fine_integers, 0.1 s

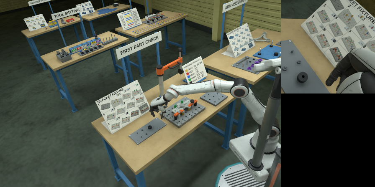R 486 627 108, 1 1 -100, 70 72 2, 30, tips 21 31 177, 21 102 178, 9 62 105, -14 57 94, -30 56 84. Base. Camera -709 918 1211, 81 -13 -57, -25 -96 -14
48561,62696,10781,11831,29053,270,2952,2111,3112,17650,2128,10234,17834,895,6153,10488,-1391,5705,9431,-3009,5576,8432,0,0,0

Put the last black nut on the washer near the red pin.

47765,67659,9556,11817,29049,487,2931,2114,3101,17650,2113,10172,17831,886,6171,10423,-1396,5712,9451,-3058,5582,8363,15,9,-3
